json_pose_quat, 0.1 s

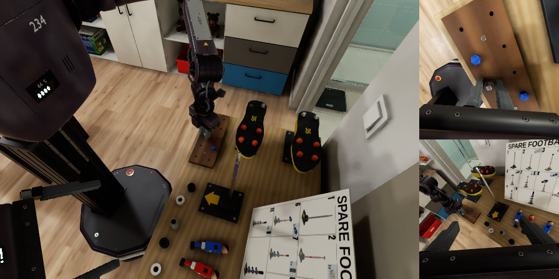R 370 -241 334, 53 64 -56, 56 -76 -33, 110. L 409 195 28, 0 0 -100, 84 -54 0, 22. Base. Camera 551 -282 669, -15 57 -81, 97 25 0
{"right": {"position": [0.370, -0.241, 0.334], "rotation": [0.280, -0.859, -0.206, -0.377], "gripper": 0.110}, "left": {"position": [0.409, 0.195, 0.028], "rotation": [0.002, 0.878, 0.479, 0.001], "gripper": 0.022}, "base": [0.000, 0.000, 0.000]}

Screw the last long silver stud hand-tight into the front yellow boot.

{"left": {"position": [0.409, 0.195, 0.027], "rotation": [0.001, 0.878, 0.479, 0.001], "gripper": 0.008}}
